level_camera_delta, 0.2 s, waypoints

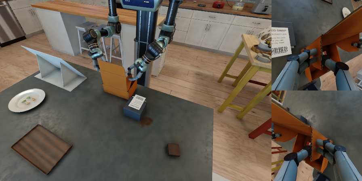R -216 518 740, 34 79 -50, -90 43 8, 0, tips 0 -11 146, 12 6 146, -12 5 145. L -21 517 659, -60 79 -11, -68 -43 59, 0, tips 0 10 146, 12 -6 146, -12 -6 145. Base. Camera 1469, 2 69 72, 100 -3 0

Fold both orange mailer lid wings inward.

R511504503491509497500t500526485i500483490m500482492 L495504509496490508500t500474484i500519490m500517492 B500500500
